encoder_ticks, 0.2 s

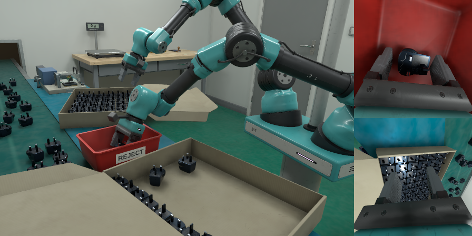R joints 8 26 106 -45 25 111, 663 -420 216, 41 -6 -91, 91 8 41, 50. L joints -30 73 76 -70 41 -80, 764 -152 34, 48 14 -87, 28 -96 0, 74. Camera 960 710 464, -40 -85 -34, -91 42 3
2143,2347,3258,1536,2334,3313,50,1703,2877,2912,1257,2510,1141,74

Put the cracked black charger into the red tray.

2143,2347,3258,1536,2334,3314,50,1691,2829,2956,1259,2498,1145,74
